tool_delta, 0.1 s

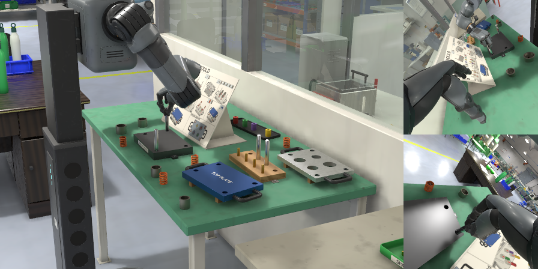R -148 715 2324, -1 100 7, -85 -5 53, 0, tips 17 38 123, 24 47 123, 6 62 125, -14 43 56. L -211 575 2653, 0 100 -1, -64 1 77, 96, tips 17 13 122, 29 -106 123, 6 -107 125, -18 -107 121. Base. Camera 828, 0 33 94, 100 1 0

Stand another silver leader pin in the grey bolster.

R500500505500500500499t504521491i499493497m500484492r500500500 L500500500 B500500500
